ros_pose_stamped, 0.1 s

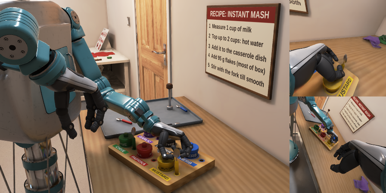R 378 -349 302, 0 1 -100, 50 87 1, 28, tips 15 26 125, 24 68 125, 6 69 125. L 535 -59 72, 27 -70 -67, -94 -35 -1, 8, tips 18 -30 107, 18 -63 108, 7 -44 73. Base. Camera 632 -823 530, -23 92 -31, 97 23 -5
right_pose: {position: {x: 0.3781, y: -0.3491, z: 0.3017}, orientation: {x: -0.257, y: -0.966, z: -0.003, w: 0.001}}
right_gripper: {position: 0.0277}
right_thumb: {thumb_x: 0.0151, thumb_y: 0.0255, thumb_z: 0.1246}
right_index: {index_x: 0.0243, index_y: 0.0677, index_z: 0.1249}
right_middle: {middle_x: 0.0059, middle_y: 0.0688, middle_z: 0.1252}
left_pose: {position: {x: 0.5349, y: -0.0595, z: 0.0717}, orientation: {x: 0.748, y: -0.522, z: 0.339, w: 0.228}}
left_gripper: {position: 0.0085}
left_thumb: {thumb_x: 0.0178, thumb_y: -0.0301, thumb_z: 0.1070}
left_index: {index_x: 0.0176, index_y: -0.0634, index_z: 0.1081}
left_middle: {middle_x: 0.0066, middle_y: -0.0437, middle_z: 0.0727}
base: {forward: 0.0000, left: 0.0000, turn_left: 0.000}

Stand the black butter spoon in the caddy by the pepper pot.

right_pose: {position: {x: 0.3780, y: -0.3485, z: 0.3020}, orientation: {x: -0.257, y: -0.966, z: -0.003, w: 0.001}}
right_thumb: {thumb_x: 0.0149, thumb_y: 0.0254, thumb_z: 0.1246}
left_pose: {position: {x: 0.5451, y: -0.0070, z: 0.0856}, orientation: {x: 0.769, y: -0.523, z: 0.306, w: 0.202}}
left_gripper: {position: 0.0046}
left_thumb: {thumb_x: 0.0178, thumb_y: -0.0319, thumb_z: 0.1060}
left_index: {index_x: 0.0181, index_y: -0.0613, index_z: 0.1071}
left_middle: {middle_x: 0.0066, middle_y: -0.0438, middle_z: 0.0739}
